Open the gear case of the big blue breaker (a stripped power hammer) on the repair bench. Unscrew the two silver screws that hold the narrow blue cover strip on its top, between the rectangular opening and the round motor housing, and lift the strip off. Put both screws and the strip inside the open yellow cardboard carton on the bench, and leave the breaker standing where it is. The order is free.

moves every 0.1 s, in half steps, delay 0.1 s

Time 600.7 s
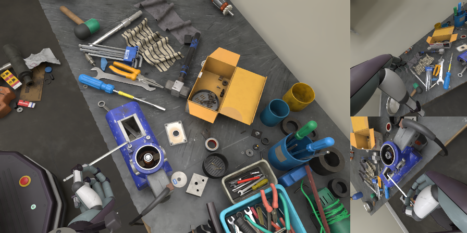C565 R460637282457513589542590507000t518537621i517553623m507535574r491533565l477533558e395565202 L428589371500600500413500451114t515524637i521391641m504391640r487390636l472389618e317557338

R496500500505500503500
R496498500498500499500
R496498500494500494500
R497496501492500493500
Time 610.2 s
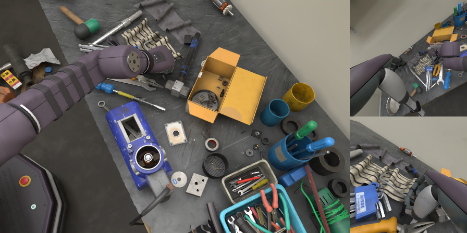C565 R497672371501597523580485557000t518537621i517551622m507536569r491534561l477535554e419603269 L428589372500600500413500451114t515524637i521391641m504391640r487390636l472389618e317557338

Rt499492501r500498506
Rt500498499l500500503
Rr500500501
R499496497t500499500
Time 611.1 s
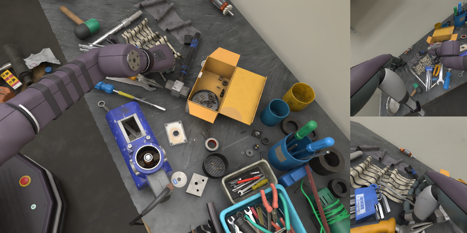C565 R497668371501597524581485557007t516525622i516559623m507535580r491532570l478532563e419602269 L428589372500600500413500451114t515524637i521391641m504391640r487390636l472389618e317557338

R498380492497500501500e496482491
R492382463488506497500e486458480
R484396428474512494500e476436470
R477412401464516490500
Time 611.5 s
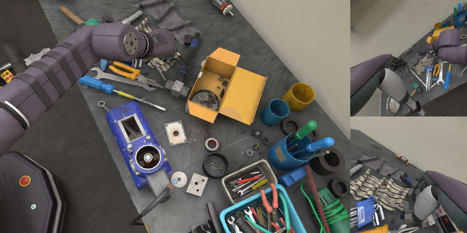C565 R497653370502598522581486557007t516525622i516559623m507535580r491532570l478532563e418598267 L428589372500600500413500451114t515524637i521391641m504391640r487390636l472389618e317557338

R473418389459518487500
R475422385459518487500
R474426383456520488500
R475434381458520489500
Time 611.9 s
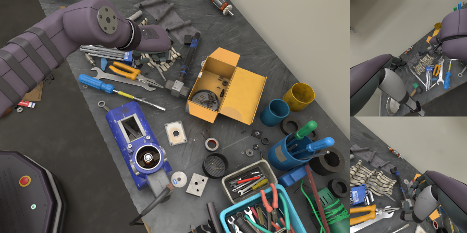C565 R493638350510600499586492551007t516525622i516559623m507535580r491532570l478532563e410582259 L428589372500600500413500451114t515524637i521391641m504391640r487390636l472389618e317557338

R473446380458520489500
R471464376459518487500
R470482373460518488500
R469500371460518488500
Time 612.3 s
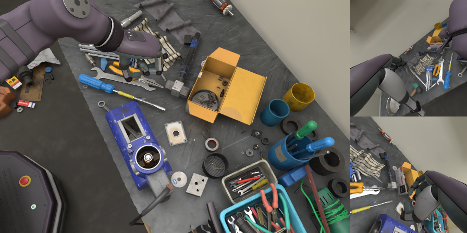C565 R490630333514597479590496544007t516525622i516559623m507535580r491532570l478532563e405575254 L428589372500600500413500451114t515524637i521391641m504391640r487390636l472389618e317557338

R469516368462518489500
R470526373466516491500
R474534383469514493500
R480542400475510495500
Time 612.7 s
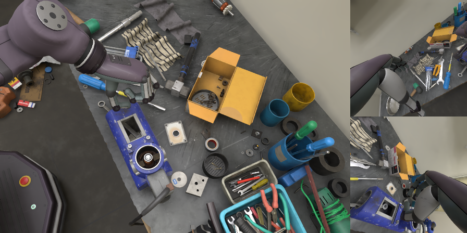C565 R485631309517588456594499535007t516525622i516559623m507535580r491532570l478532563e398567245 L428589372500600500413500451114t515524637i521391641m504391640r487390636l472389618e317557338

R486550417480508495500
R493556438488506497500
R498558457
R500544472
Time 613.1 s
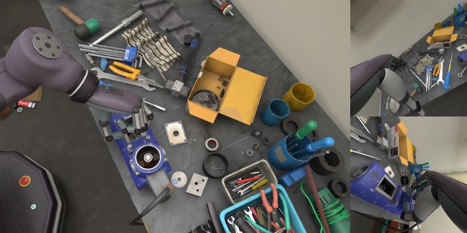C565 R483639295517583446595500531007t516525622i516559623m507535580r491532570l478532563e397565241 L428589372500600500413500451114t515524637i521391641m504391640r487390636l472389618e317557338

R499526486
hold
hold
hold
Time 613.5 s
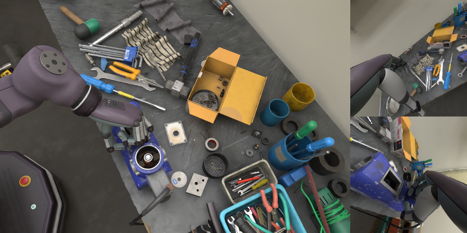C565 R483644293517582446595500530007t516525622i516559623m507535580r491532570l478532563e398565241 L428589372500600500413500451114t515524637i521391641m504391640r487390636l472389618e317557338

hold
R497504501498500499500
R497512501
R497516501
R497516501498500499500t500505500i500495500
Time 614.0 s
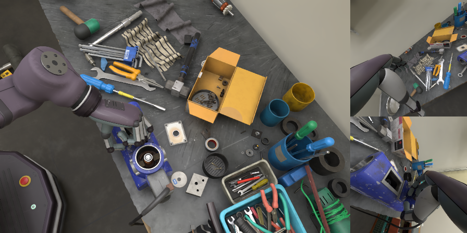C565 R483645293517582445595500530007t516525622i516559623m507535580r491532570l478532563e398566242 L428589372500600500413500451114t515524637i521391641m504391640r487390636l472389618e317557338

R498510499
Ri500495500
Ri501495500
Rt500497500i501494500
Ri501494499
Ri501494499
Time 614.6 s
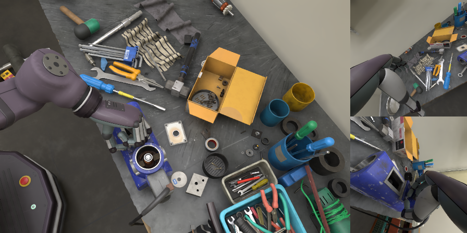C565 R483646293518582445595500530001t516528622i517553624m507535580r491532570l478532563e399566242 L428589372500600500413500451114t515524637i521391641m504391640r487390636l472389618e317557338

Ri501494499
Ri500498499
Rt500504499i500496497m500500499r500501499l500500499
Rt501508498i502492495m500500496r500500496l500500497
Rt501509497i502490494r500500496
